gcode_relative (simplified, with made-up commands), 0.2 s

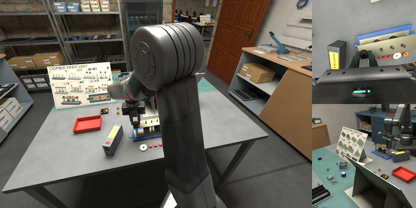R 282 415 109, 0 0 -100, 61 -79 0, 25. Base. Camera -97 48 625, 67 42 -61, 53 -85 0

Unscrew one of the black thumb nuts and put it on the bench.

G91 G1 X0.0 Y0.0 Z0.0 A0.0 B0.0 C13.0 S39.7
